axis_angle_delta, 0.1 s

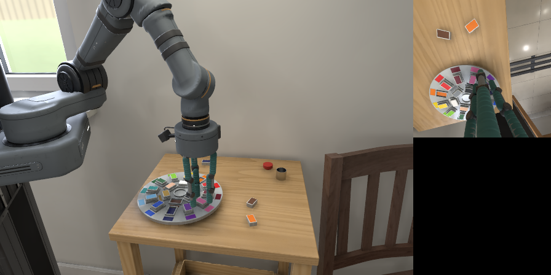R 430 -150 61, -1 0 -100, 6 -100 0, 34. Base. Camera 307 -753 500, 22 89 -41, 97 -26 -4

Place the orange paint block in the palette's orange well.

position: 3.6 -1.9 0.2; rotation: -0.03 -0.12 -0.99 2.3; gripper: 3.6
base: 0.0 0.0 0.0
